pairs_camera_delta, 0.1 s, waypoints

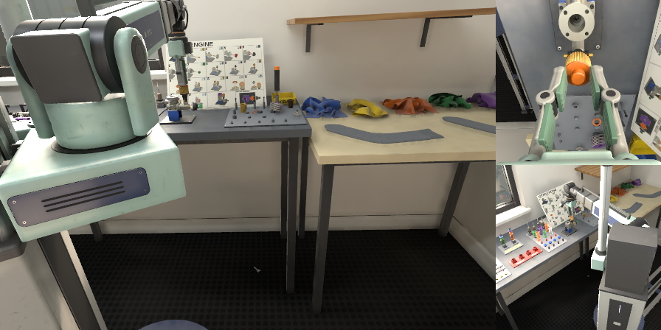R -234 -302 1023, 5 90 44, 3 -44 90, 26. Base. Camera 1161, -5 -90 -44

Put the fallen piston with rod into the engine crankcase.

position x=+0 y=-1 z=-1 rotation rx=+0.1 ry=+0.4 rz=-0.1 | base forward=+0 left=+0 turn_left=+0.0
